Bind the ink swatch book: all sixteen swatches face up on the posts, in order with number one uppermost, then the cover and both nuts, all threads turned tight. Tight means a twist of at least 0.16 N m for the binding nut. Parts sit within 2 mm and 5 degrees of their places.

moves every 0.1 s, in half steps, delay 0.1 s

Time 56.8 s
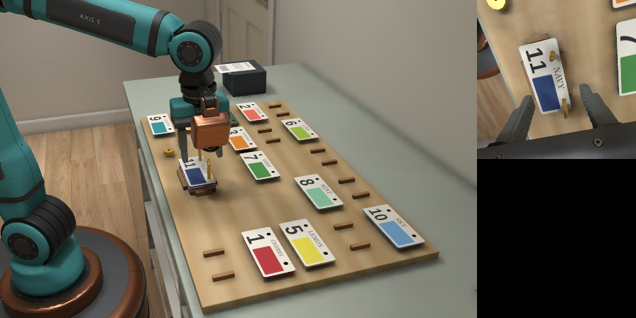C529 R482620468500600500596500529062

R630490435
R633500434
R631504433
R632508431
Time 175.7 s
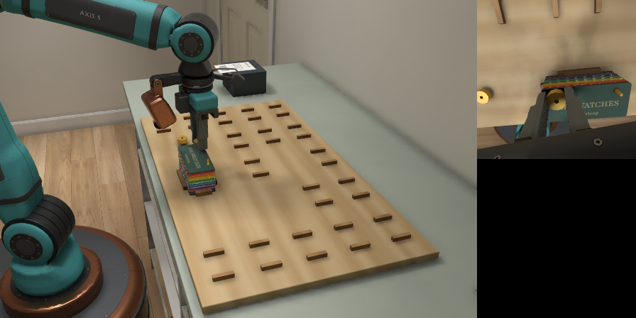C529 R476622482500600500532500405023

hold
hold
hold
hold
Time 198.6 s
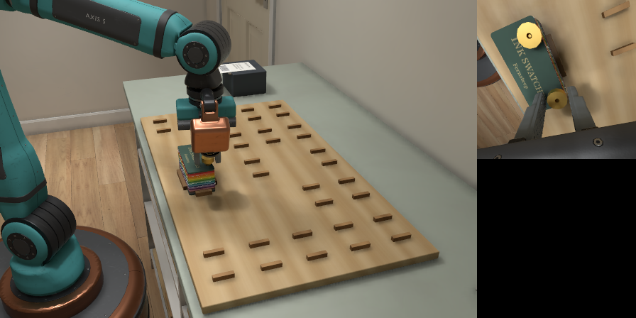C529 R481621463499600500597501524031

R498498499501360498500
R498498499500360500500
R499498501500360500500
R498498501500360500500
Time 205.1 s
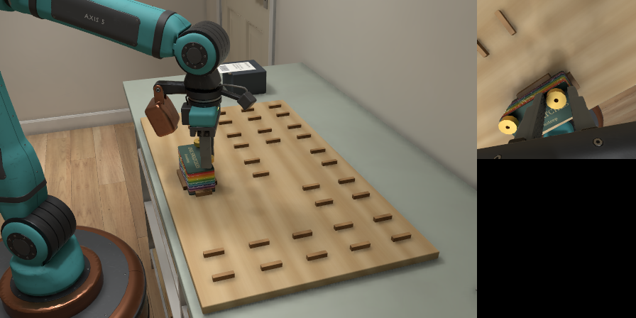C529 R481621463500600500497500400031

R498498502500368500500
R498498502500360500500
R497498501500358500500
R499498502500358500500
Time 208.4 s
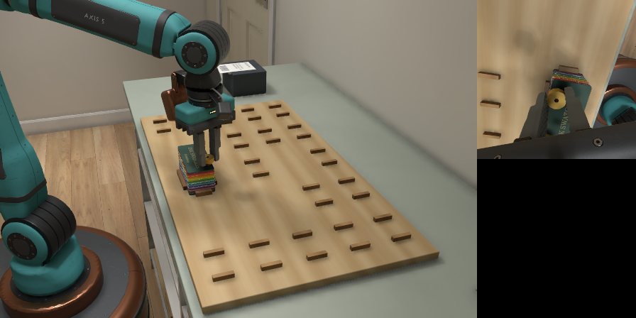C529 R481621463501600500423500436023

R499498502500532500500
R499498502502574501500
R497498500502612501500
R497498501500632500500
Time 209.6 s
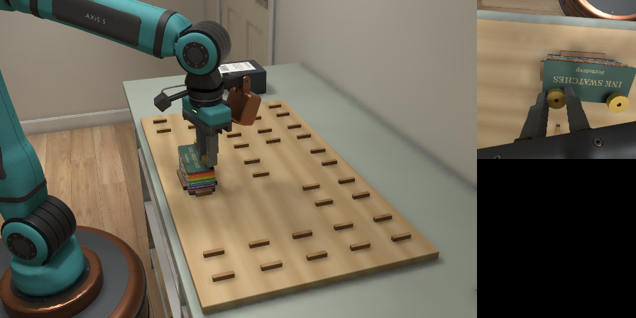C529 R481621463500600500462500592023

R497498501500640500500
R498498500500640500500
R498498500500640500500
R498498500500642500500
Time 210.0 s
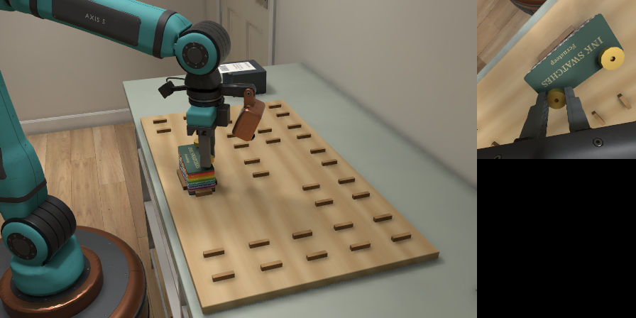C529 R481621463500600500529500596023

R498498501500642500500
R498498501500642500500
R497498500500640500500
R497498501499640502500
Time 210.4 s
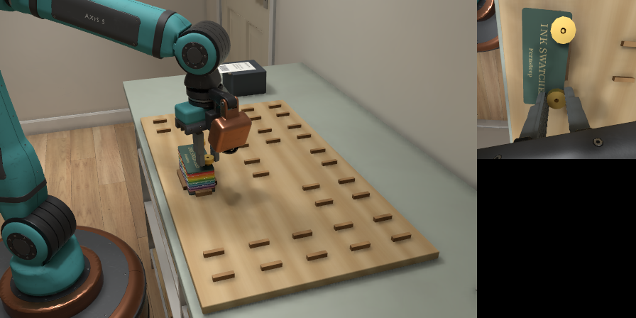C529 R481621463500600500592500538023

R498498499499640502500
R498498500500642502500
R498498500500642500500
R498498500500642500500
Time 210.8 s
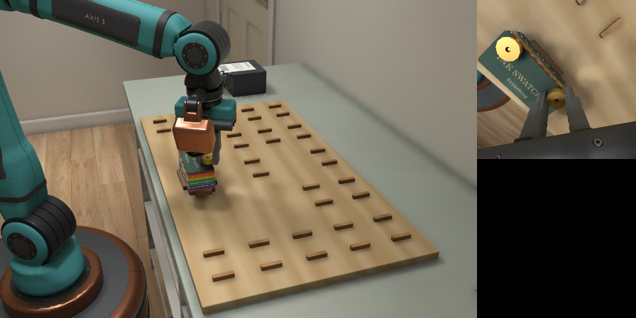C529 R481621463500600500596500471023

R498498501500640500500
R498500501501640502500
R497500500501640501500
R497500501500640500500
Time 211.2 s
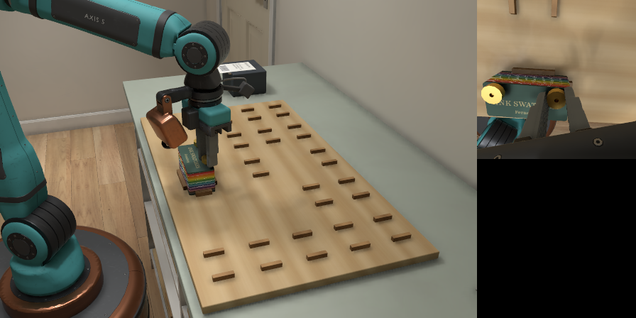C529 R481621463500600500547500412023

R497498501500610500500
R498498500500568500500
hold
hold
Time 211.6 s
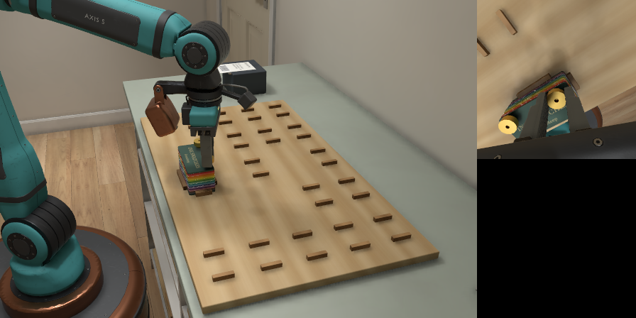C529 R481621463500600500492500400023

hold
hold
R498498500500500500510
R498498500500500500508
hold
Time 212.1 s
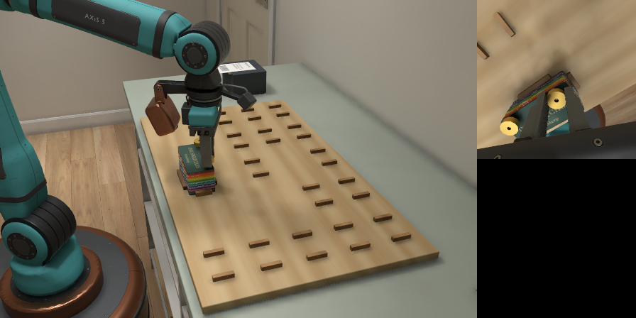C529 R481621463500600500490500400033

hold
R498498500500486500500
R498498500500448500500
R498498500500406500500
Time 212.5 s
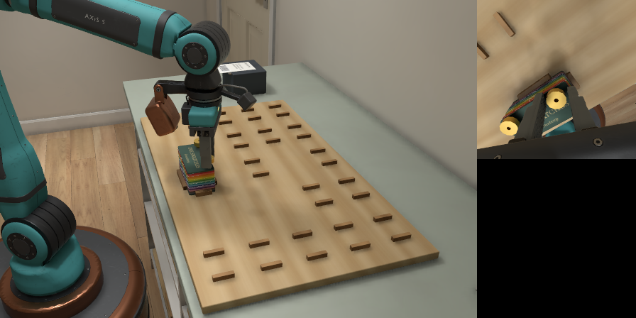C529 R481621463500600500494500400031

R498498502500376500500
R498498502500364500500
R497498501500360500500
R497498501500360500500
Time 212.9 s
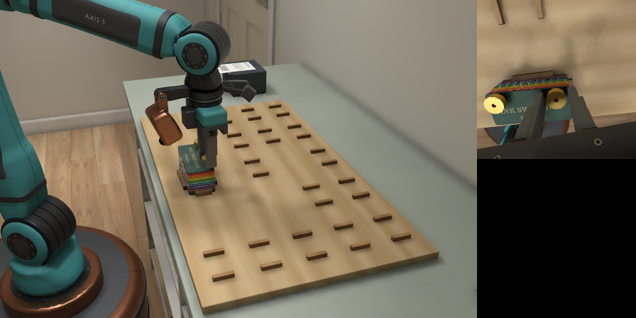C529 R481621463500600500547500412031

R497498500500360500500
R498498501500360500500
R498498501500358500500
R498498501499358498500
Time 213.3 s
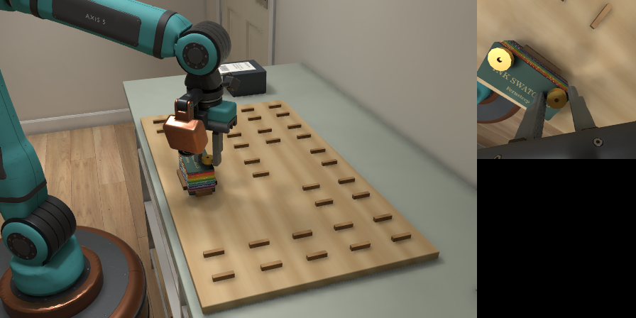C529 R481621463499600500598501480031

R498498500500358498500
R498498500500360498500
R498498499500360500500
R498498499500360500500
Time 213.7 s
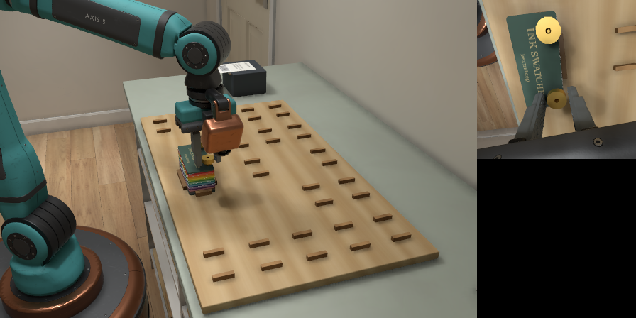C529 R481621463500600500583500556031

R497498500500360500500
R498498501500358500500
R498498501500358500500
R498498501500358500500
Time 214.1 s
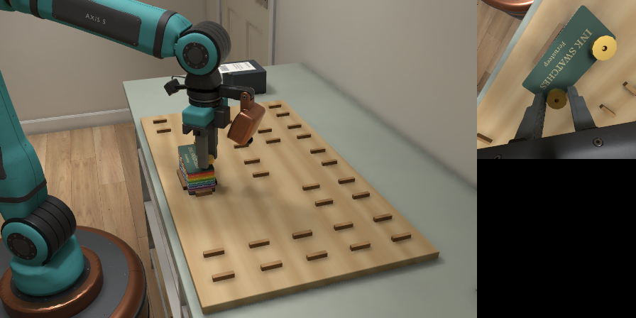C529 R481621463500600499519501598031

R498498500502360500500
R498498500502360500500
R498498499502360501500
R500498500500360500500
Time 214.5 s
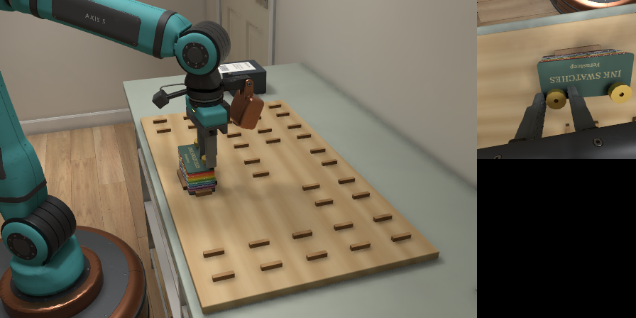C529 R481621463500600500444500583031

R499498502500360500500
R498498501500360500500
R498498501500358500500
R498498501500358500500
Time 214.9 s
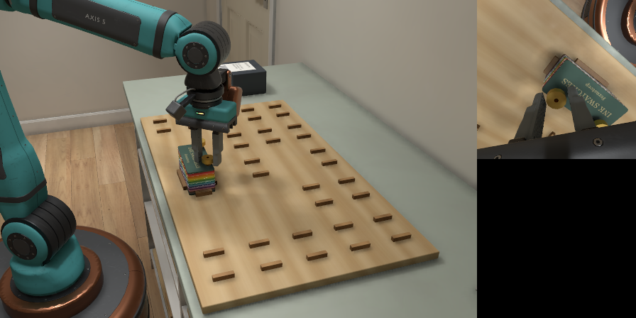C529 R481621463500600500402500519031

R498498500500358500500
R498498500500372500500
R498498499500412500500
R500498500500454500500
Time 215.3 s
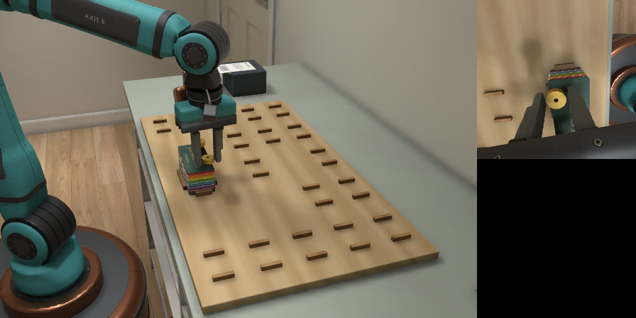C529 R481621463500600500412500453031

hold
R499498502500496500480
hold
hold
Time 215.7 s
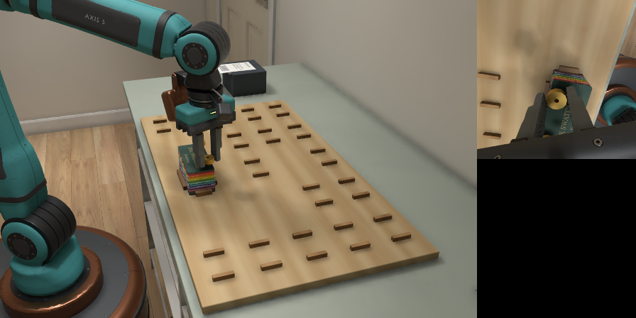C529 R482622463500600500423500436023

hold
R497498500500514500500
R497498500500552500500
R497498500500594500500
R497498500500624500500
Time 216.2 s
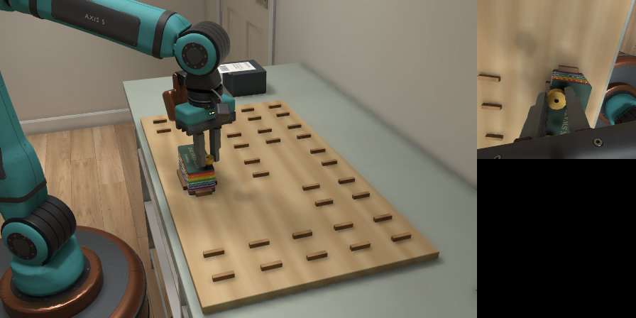C529 R481622463500600500415500448023

R497498501500636500500
R498498501500640500500
R498498500500640500500
R498498500500640500500
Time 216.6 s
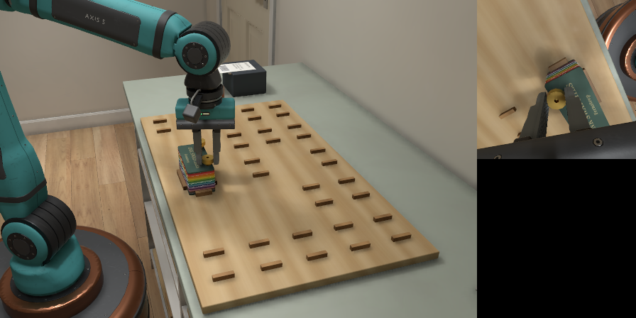C529 R481622463500600500402500519023

R498498501500640500500
R498498501500642500500
R498498501500642500500
R497498500500642500500
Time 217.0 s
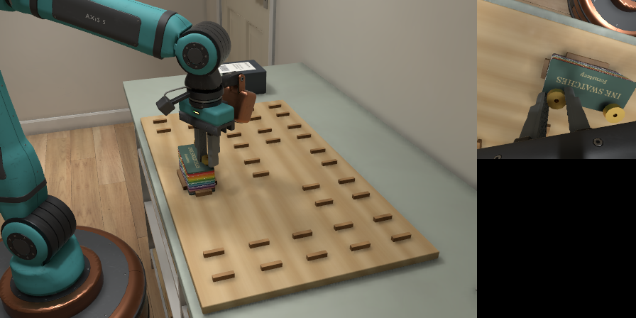C529 R481622463500600500444500583023

R497498501500640500500
R498498501500640500500
R498498500500640500500
R498498500500642500500
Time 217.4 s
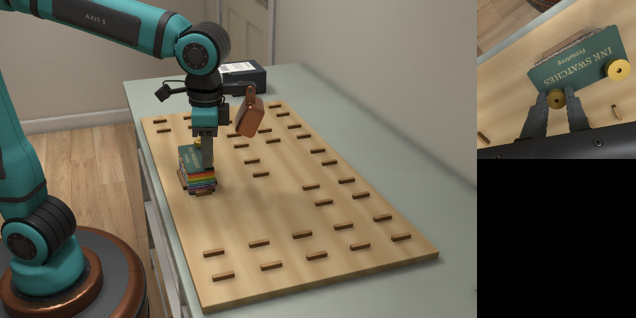C529 R481622463500600500519500598023

R498498501500642500500
R498500501500642500500
R498500501500640500500
R497500500500640500500
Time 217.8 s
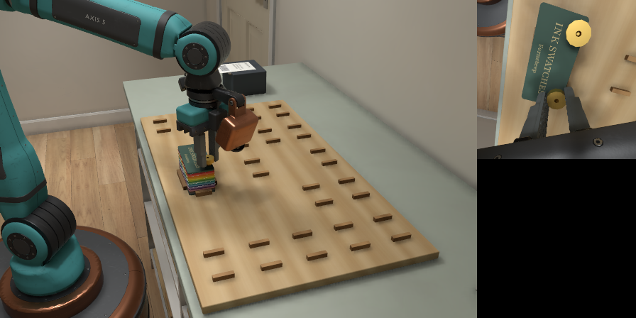C529 R481622463500600500583500555023

R498500499500640500500
R498500499500640500500
R498500500500642500500
R498500500500642500500
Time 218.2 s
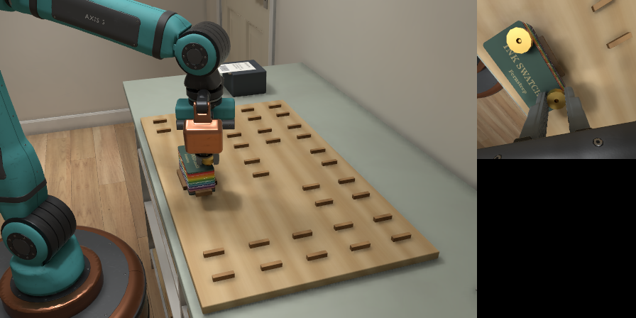C529 R481622463500600500598500481023

R498500501500642500500
R498500501500640500500
R497500500500640500500
R497500500500640500500
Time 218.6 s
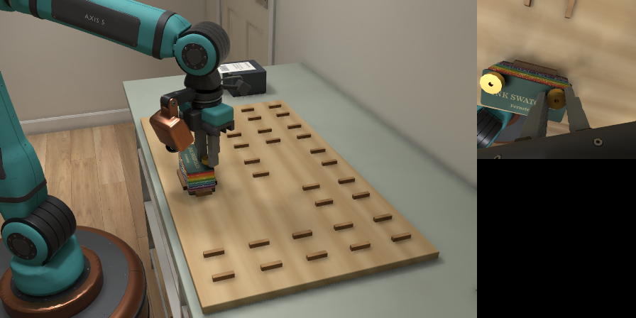C529 R481622463501600500556500417023

R497500501500628500500
R498500499500590500500
hold
hold
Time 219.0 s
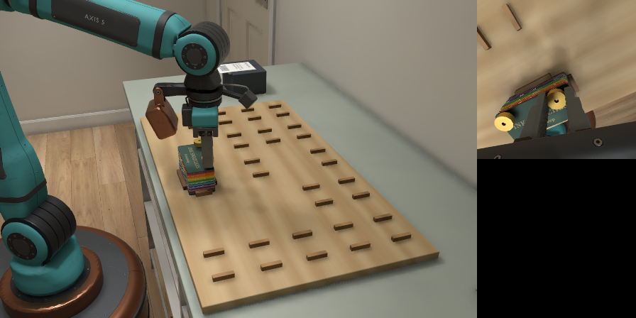C529 R482622463501600500498500400023

hold
hold
R498500500500500500510
R498500500500500500508
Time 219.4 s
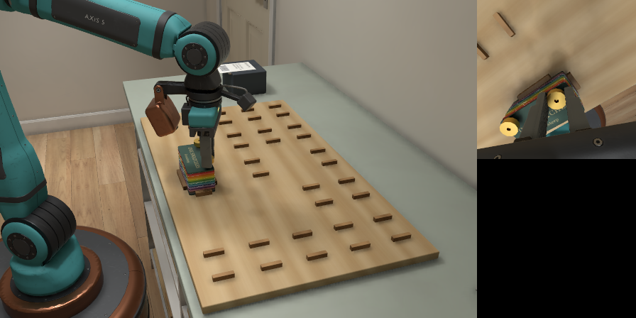C529 R482622463501600500490500400023

R498498500500498500500
R498498500500468500500
R498496500500426500500
R498498500500388500500
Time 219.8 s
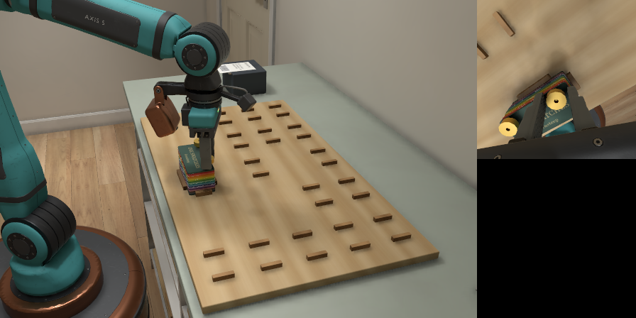C529 R481622463500600500498500400031

R498498502500368500500
R498498502500360500500
R497498501500360500500
R497496501500358500500
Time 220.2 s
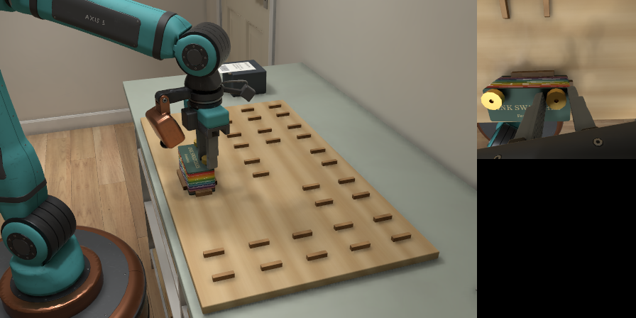C529 R481622463500600501564500423031

R497498500500360500500
R498498501499358498500
R498498501499360498500
R498496500500360498500
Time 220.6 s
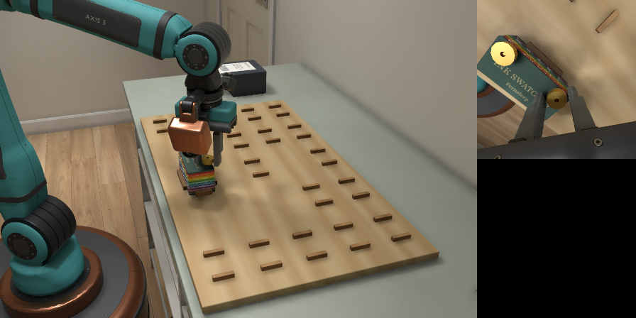C529 R481622463500600500600500491031

R498496500500360500500
R498498500500358500500
R497498501500358500500
R497498501500358500500
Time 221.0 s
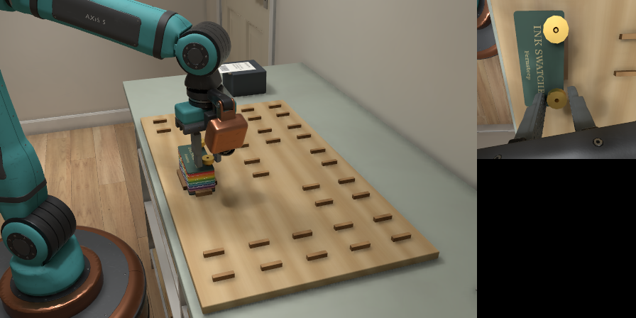C529 R481622463499600500577501564031

R499498501500360500500
R500498500502360499500
R500498500502360499500
R498498500502360500500
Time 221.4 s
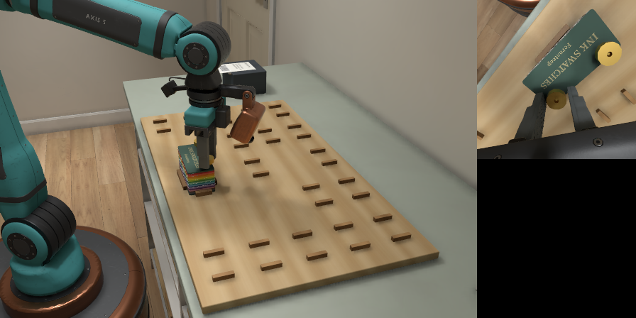C529 R481622463499600500519501598031

R498498500500360500500
R498498500500390500500
R498498499500432500500
hold
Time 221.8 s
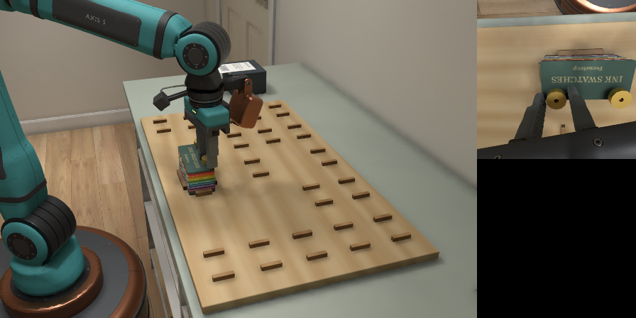C529 R481622463500600500442500581031

R497498500500492500480
hold
hold
hold
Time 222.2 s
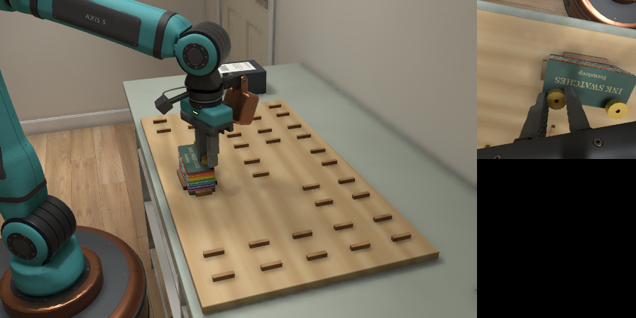C529 R481622463500600500436500577023

R499496502500502500500
R499498502500534500500
R499498502500578500500
R499498502500618500500
R497498501500640500500
